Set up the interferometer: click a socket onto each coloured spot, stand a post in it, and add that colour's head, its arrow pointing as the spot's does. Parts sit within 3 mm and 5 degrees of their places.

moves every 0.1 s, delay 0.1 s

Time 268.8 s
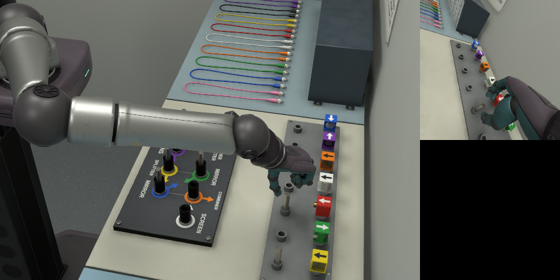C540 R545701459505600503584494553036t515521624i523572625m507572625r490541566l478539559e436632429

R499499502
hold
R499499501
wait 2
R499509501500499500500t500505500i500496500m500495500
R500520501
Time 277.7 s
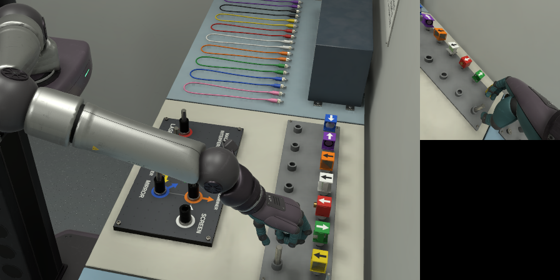C540 R538701422506600500600494505036t515521624i523572626m506572625r490541566l479539560e424623426

R499500501
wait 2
R499499501
R499504501t500505500i500494500m500495500
R498514501500501500500
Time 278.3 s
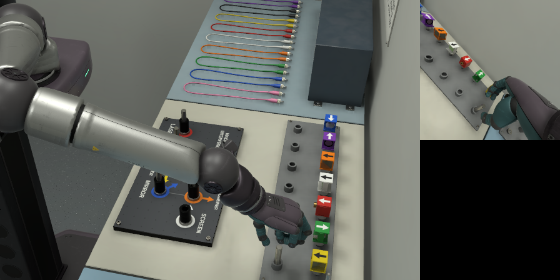C540 R537702422506600500600494505033t515522624i523570626m506571625r490541566l479539560e424623426

R498522501t500505500i500494500m500495500e504513499
R499523501t500504500i500494500m500495500e504514499
R499517501t500504500i500494500m500495500e503512499
Rt500504500i500494500m500495500e502505500
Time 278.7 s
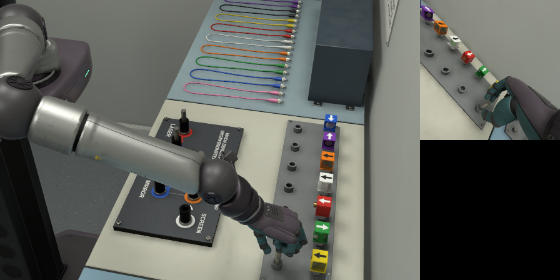C540 R537710422505600501600495504020t515528624i524562626m506564625r490541566l479539560e425627426

Rt500504500i500494500m500495500
Rt500504500i500494500m500495500
Rt500505500i500493499m500495500
Rt500505500i500493499m500495500
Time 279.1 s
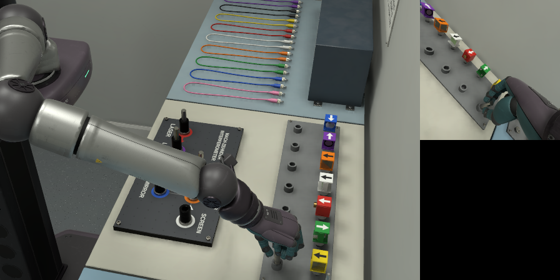C540 R537710422506600500600494504007t515534625i524554626m506557625r490541566l479539560e425627426

Rt500505500i500498500m500495500
Rt500503499i499499499m500499499
Rt501508497i499497498m500497498r500500498l500500498
Ri499496498r500500497
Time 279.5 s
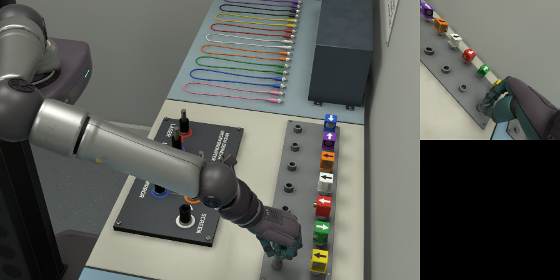C540 R537710422506600500600494504006t515535625i524554625m507557625r490541566l479539559e425627426

Rl501500497
Rm499496498r500500497
Rr500500497l501501497
Rr500500497
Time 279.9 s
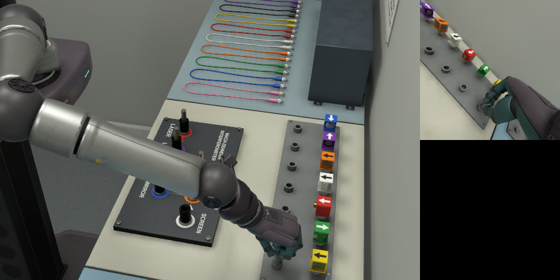C540 R537711422506600500600494504004t515536624i524553625m506557625r490541562l479539555e425627426

R499494501t501508498i499495499m500495498r500500497l500500498
R499485501r500500497l500500498
R495477504500499500500t500508498l500500498
R489475508500497501500r500501497l500501498e487487499
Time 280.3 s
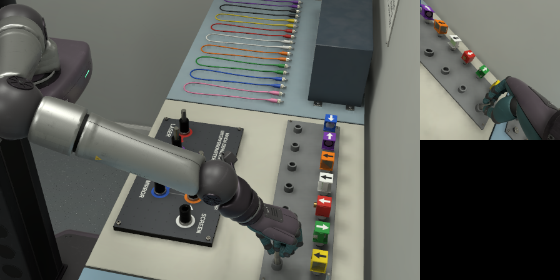C540 R536706423505600500600495505004t515536624i524552625m506556625r490541559l479540553e424625426

R478477515500493501500t500509497e478488497
R467480521500489500500t501510497m500494497l500501499e467492495
R457483528500485500500t501511496i498496498r500501499l500501499e457496494
R449486533500482500500
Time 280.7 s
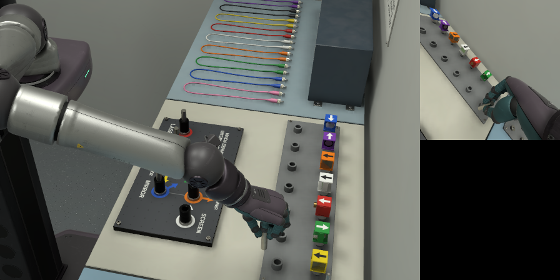C540 R526699429505600501599495516003t515536624i524552625m506556625r490542557l478541551e413621425

R445488535500480500500r499501499
R443489536500480500500
R444490537500480500500e450508501
R445491536501481500500
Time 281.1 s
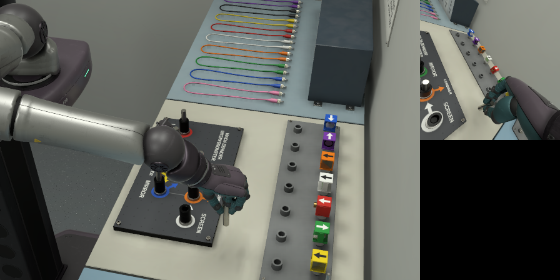C540 R507695441505600501592495539003t515536624i523552625m507557625r490542556l478541551e395621424

R451496533501484501500
R460501526501489501500
R472506519
R485507511500497500500
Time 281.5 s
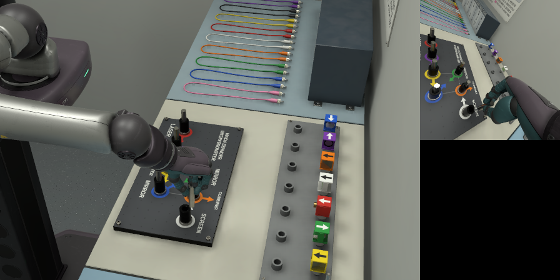C540 R492695451504600502585495553003t515536624i523552625m507557625r490542556l478541551e383623426

R494506505
hold
R499502501
hold
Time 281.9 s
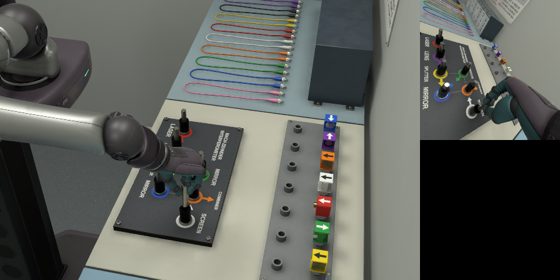C540 R490697452504600502584495554003t515536624i523552625m507557625r490542556l478541551e382623426

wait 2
R499501502499500500500
R499503503498500500500
R499506503
R500509502
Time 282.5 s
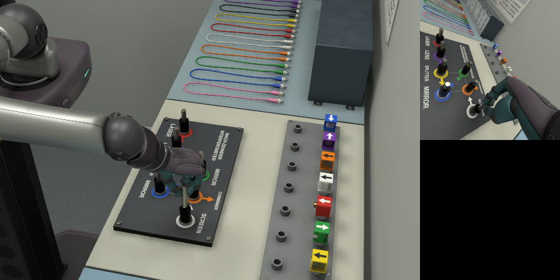C540 R490698452504600501584496554003t515536624i523552625m507557625r490542556l478541551e382623426

R500513501e502509498
R500516501t500510497m499493496r500501500l500501500e504510498
R500516502e503510498
R499514502e504507499
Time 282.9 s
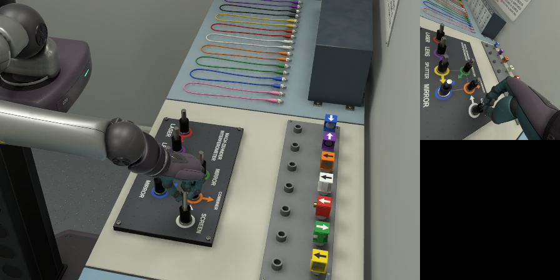C540 R490703452504600501584496554003t515536624i523552625m506556625r490543556l478542551e383626425

R499510501e502505499
R499505501e500504499
R500502501t500506498i500498499m500495498
hold
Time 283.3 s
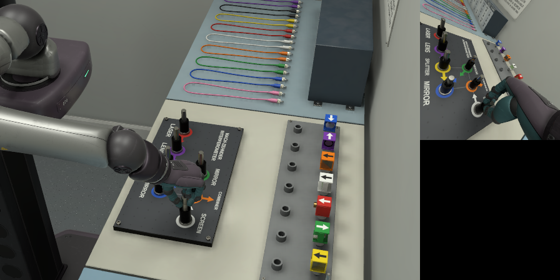C540 R490707452504600501584496554003t515536624i523552625m506556625r490543556l478542551e384627425

hold
R499499501
hold
R499499501t500505499m500496499
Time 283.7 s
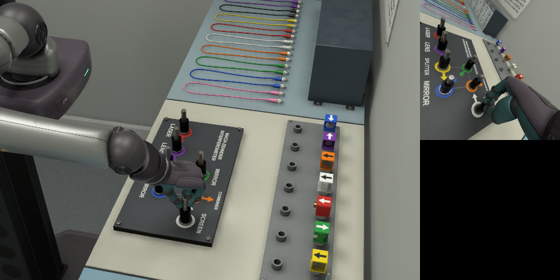C540 R490707452504600501584496554004t515536624i524552625m506556625r490543556l478542551e384627425

R499500501t500502500i500499500m500499500
R499501501t500499500i500501500m500501500
Rt500497500i500503500m500503500
R499499501t500495500i500506500m500505500
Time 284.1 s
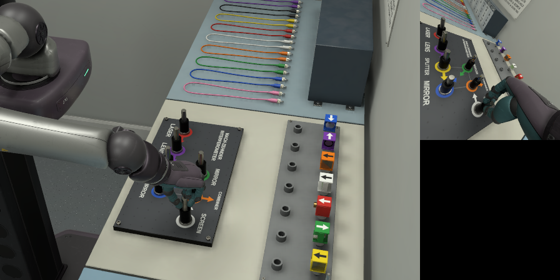C540 R490707452504600501584496554006t515534624i524553625m506558625r490543556l478542551e384628425

R500489501t500483500i501520500m500517499r500498503l501498503
R500477501t500480500i500526500m500522499r500499503l501497504
R502471500500501500500m500517500r500498507l500499503
R505471498500503501500i499510500l500499502
